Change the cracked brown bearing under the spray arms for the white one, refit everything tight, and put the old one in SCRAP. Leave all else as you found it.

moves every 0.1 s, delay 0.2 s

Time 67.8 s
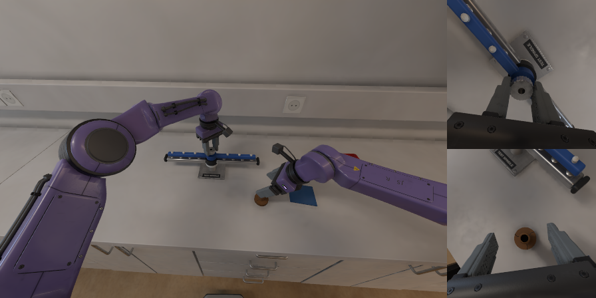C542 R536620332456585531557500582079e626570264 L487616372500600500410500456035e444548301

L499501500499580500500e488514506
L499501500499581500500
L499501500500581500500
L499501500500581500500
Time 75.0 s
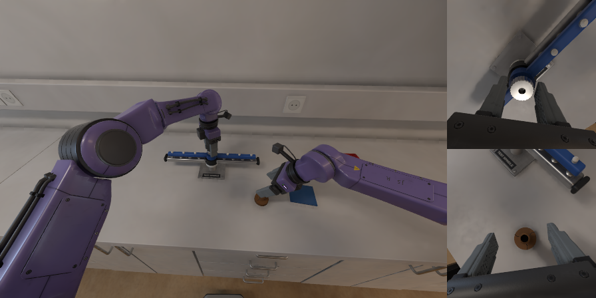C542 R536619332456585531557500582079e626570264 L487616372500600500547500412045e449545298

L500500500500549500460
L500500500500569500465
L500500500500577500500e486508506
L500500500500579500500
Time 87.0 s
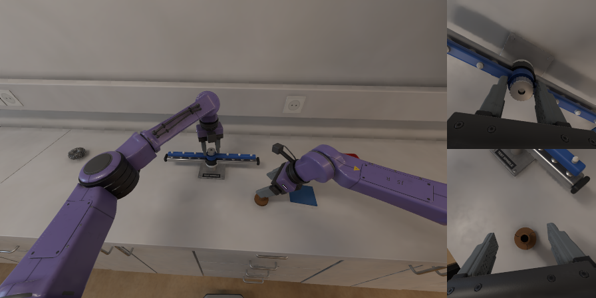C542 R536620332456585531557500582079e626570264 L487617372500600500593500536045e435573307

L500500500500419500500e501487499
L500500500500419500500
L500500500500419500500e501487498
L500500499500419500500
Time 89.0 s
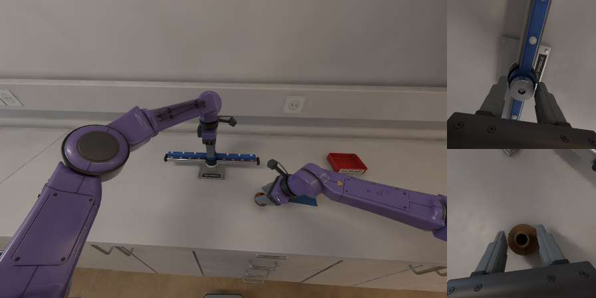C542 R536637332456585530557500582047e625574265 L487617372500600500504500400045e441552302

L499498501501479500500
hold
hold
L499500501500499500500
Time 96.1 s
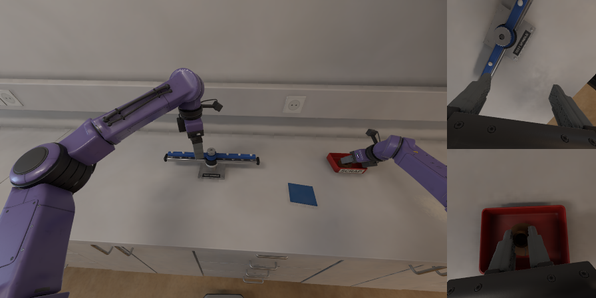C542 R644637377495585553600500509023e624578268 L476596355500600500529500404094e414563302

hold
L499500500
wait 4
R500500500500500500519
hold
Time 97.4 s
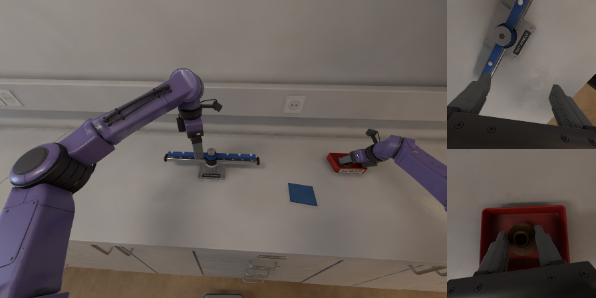C542 R644637378495585553600500509042e624578269 L475596355500600500529500404094e414563302

R500447499
R500435494500500500540
R501431486500500500540
R502439480500500500537
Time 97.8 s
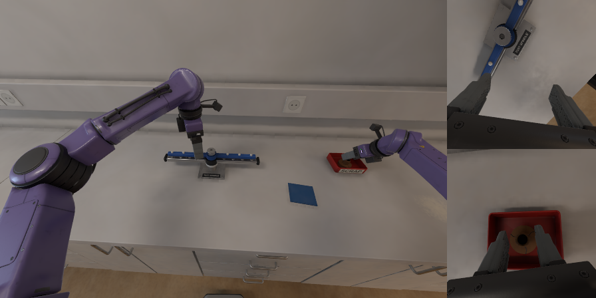C542 R644626378495585553600500509043e624574267 L475596355500600500529500404094e414563302

R502453479
R502470483
R501484489
hold
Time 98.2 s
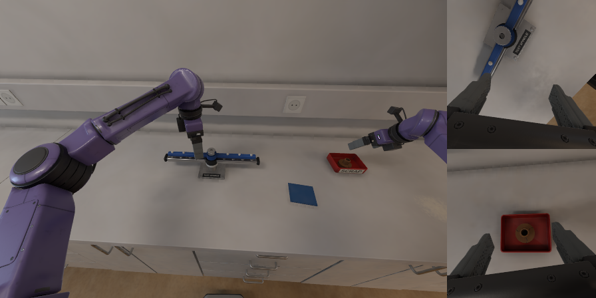C542 R644607372495585553600500509093e627569261 L475596355500600500529500404094e414563302

hold
R500500500
hold
hold
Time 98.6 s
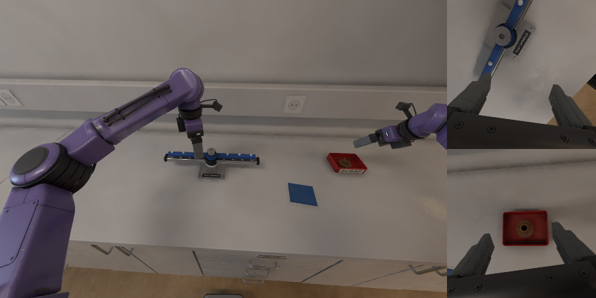C542 R644604370495585553600500509093e627569260 L475596355500600500529500404094e414563302

hold
hold
hold
hold
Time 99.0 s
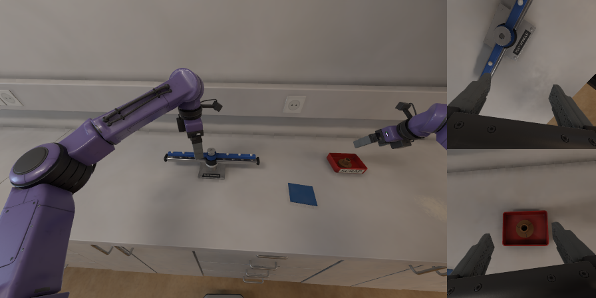C542 R644605370495585553600500509093e627569260 L475596355500600500529500404094e414563302

hold
hold
hold
hold
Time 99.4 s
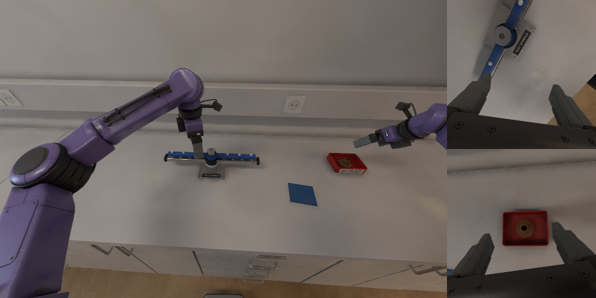C542 R644605370495585553600500509093e627569260 L475596355500600500529500404094e414563302

done
